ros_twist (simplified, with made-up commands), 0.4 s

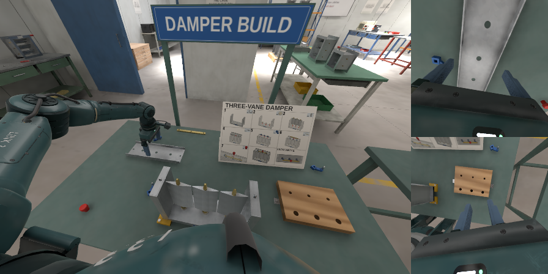R 335 -421 321, 28 10 -96, 34 -94 0, 35. L 555 376 63, -1 9 -100, -100 -1 1, 110. Base. Head 11 42. Camera 112 15 573, 73 14 -67, 19 -98 0

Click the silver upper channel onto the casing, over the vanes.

right_twist: {linear: {x: 0.000, y: 0.000, z: 0.000}, angular: {x: 0.00, y: 0.00, z: 0.00}}
right_gripper: {position: 0.035}
left_twist: {linear: {x: 0.002, y: 0.000, z: -0.017}, angular: {x: 0.01, y: -0.01, z: -0.01}}
left_gripper: {position: 0.110}
cmd_vel: {linear: {x: 0.000, y: 0.000}, angular: {z: 0.000}}
head: {pan: 0.00, tilt: 0.00}
